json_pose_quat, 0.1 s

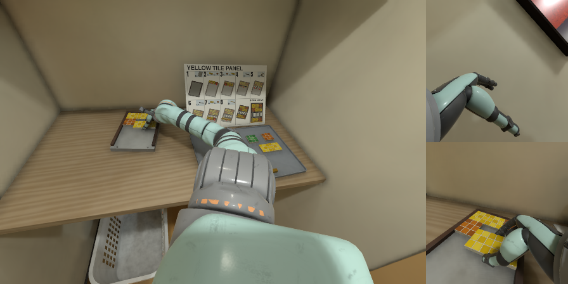R 462 -689 876, 58 18 -79, 30 -96 0, 30, tips 12 10 104, 12 67 105, 5 38 52. L 347 285 990, 79 -60 17, -55 -80 -25, 81, tips 13 10 103, 18 -89 104, 3 -89 105. Base. Head -78 41. Camera 59 -84 1401, 9 -74 -67, -97 -21 10
{"right": {"position": [0.462, -0.689, 0.876], "rotation": [0.050, -0.936, -0.141, -0.319], "gripper": 0.030, "thumb": [0.012, 0.010, 0.104], "index": [0.012, 0.067, 0.105], "middle": [0.005, 0.038, 0.052]}, "left": {"position": [0.347, 0.285, 0.990], "rotation": [0.148, 0.579, -0.282, 0.751], "gripper": 0.081, "thumb": [0.013, 0.010, 0.103], "index": [0.018, -0.089, 0.104], "middle": [0.003, -0.089, 0.105]}, "base": [0.000, 0.000, 0.000], "head": [-1.360, 0.715]}

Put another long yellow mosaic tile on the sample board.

{"right": {"position": [0.461, -0.689, 0.873], "rotation": [0.054, -0.928, -0.139, -0.343], "gripper": 0.015, "thumb": [0.013, 0.024, 0.102], "index": [0.013, 0.053, 0.103]}, "left": {"position": [0.348, 0.285, 0.990]}, "head": [-1.359, 0.716]}
